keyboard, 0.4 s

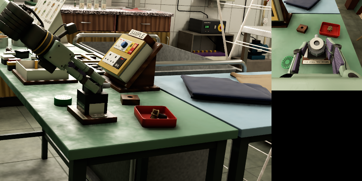R -98 266 1087, 72 60 36, 46 0 -89, 56. Base. Camera 1167, 2 25 97, 100 -8 0

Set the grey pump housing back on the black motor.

> r2 w2 e13 x8
